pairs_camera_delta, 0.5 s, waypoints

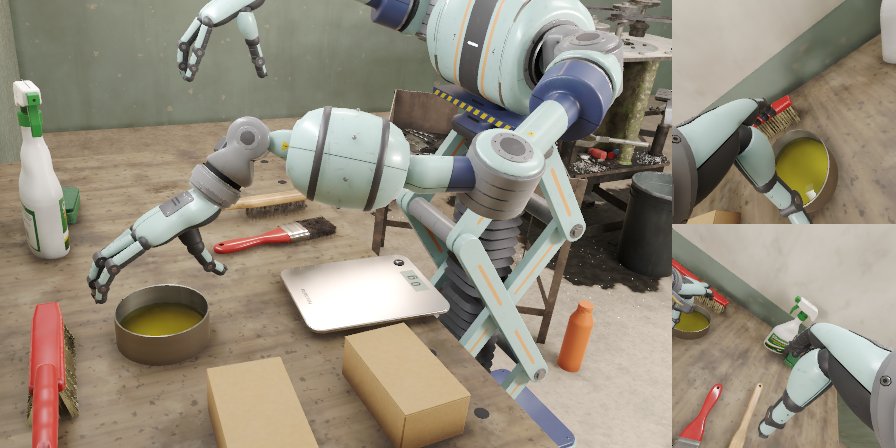R -173 -239 1010, -7 89 45, -92 12 -38, 96, tips 15 -12 123, 21 106 124, 4 106 125, -13 107 122. L -224 78 828, -11 90 41, 87 -11 48, 96, tips 15 31 110, 21 -126 110, 4 -128 110, -13 -127 108. Camera 532, 7 -89 -45

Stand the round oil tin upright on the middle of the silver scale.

R: position x=+0 y=+0 z=-1 | L: position x=-3 y=+40 z=+20 thumb thumb_x=+0 thumb_y=-1 thumb_z=+2 index index_x=+0 index_y=+1 index_z=+1 middle middle_x=+0 middle_y=+3 middle_z=+3 ring ring_x=+0 ring_y=+0 ring_z=+0
